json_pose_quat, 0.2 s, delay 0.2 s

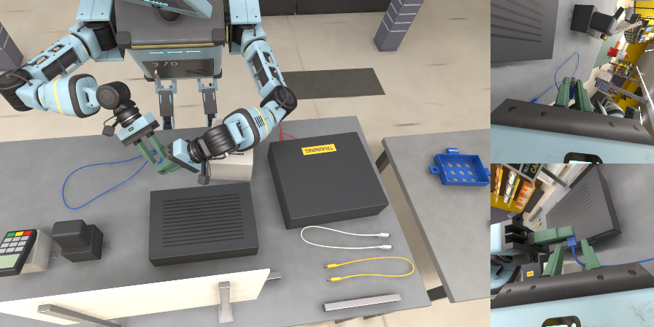R 565 -61 209, 62 47 -63, 2 -81 -58, 34. L 600 -47 198, 2 -81 -58, 1 -58 81, 12. Base. Camera 1089 99 1012, -51 10 -85, 12 99 5
{"right": {"position": [0.565, -0.061, 0.209], "rotation": [0.292, -0.897, 0.091, -0.319], "gripper": 0.034}, "left": {"position": [0.600, -0.047, 0.198], "rotation": [0.458, 0.889, 0.007, 0.006], "gripper": 0.012}, "base": [0.000, 0.000, 0.000]}

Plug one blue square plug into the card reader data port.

{"right": {"position": [0.577, -0.053, 0.197], "rotation": [0.293, -0.897, 0.091, -0.319]}, "left": {"gripper": 0.000}}
